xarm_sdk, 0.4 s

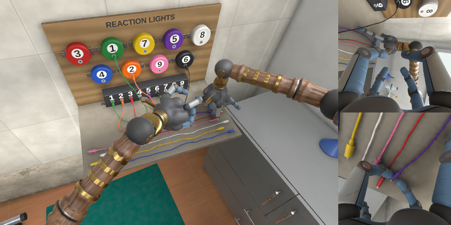R 745 -294 1, 0 0 -100, 97 -22 0, 19, tips 0 -19 162, 146 0 158, 0 19 163, -146 0 158. L 650 -92 238, 51 -79 -35, 73 18 66, 55, tips 0 37 178, 37 0 179, 0 -38 179, -38 0 178. Base. Camera 169 184 821, 60 -24 -77, -33 -94 4
right.set_servo_cartesian([745.0, -293.6, 0.8, -179.8, 0.2, 77.1])
right.set_gripper_position(82)
right.move_thumb(0.0, -18.9, 162.4)
right.move_index(145.7, 0.2, 157.9)
right.move_middle(0.0, 19.5, 163.1)
right.move_ring(-145.8, 0.2, 157.8)
left.set_servo_cartesian([649.9, -91.9, 238.3, 117.5, 41.6, 51.7])
left.set_gripper_position(240)
left.move_thumb(0.0, 37.3, 178.4)
left.move_index(37.4, -0.3, 178.8)
left.move_middle(0.1, -37.5, 178.6)
left.move_ring(-37.6, -0.1, 178.5)
base.move(0.0, 0.0, 0.0)

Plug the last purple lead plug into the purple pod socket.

right.set_servo_cartesian([744.9, -293.4, -0.7, -179.9, 0.1, 77.1])
right.set_gripper_position(52)
right.move_thumb(0.0, -19.1, 162.7)
right.move_index(145.2, 0.2, 158.7)
right.move_middle(0.0, 11.2, 163.2)
right.move_ring(-145.1, 0.2, 158.5)
left.set_servo_cartesian([650.1, -91.8, 238.3, 117.5, 41.6, 51.7])
left.move_thumb(0.0, 37.4, 178.4)
left.move_index(37.5, -0.3, 178.8)
left.move_ring(-37.7, -0.1, 178.4)
base.move(0.1, -0.1, 0.0)
